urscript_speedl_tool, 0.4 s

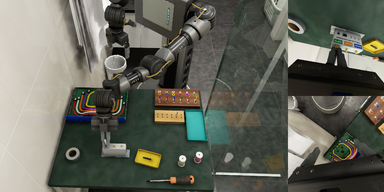R -133 842 988, 0 100 0, 75 0 -66, 110. L -172 988 540, 0 84 -55, 100 0 0, 8. Camera 1077, 0 77 63, 100 0 0

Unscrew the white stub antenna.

speedl(in_tool([0.000, 0.000, 0.000, 0.00, 0.00, 0.00]), a=5) # right
rq_move(0) # right
speedl(in_tool([0.002, -0.001, 0.002, -0.15, 0.00, -0.21]), a=5) # left
rq_move(255) # left
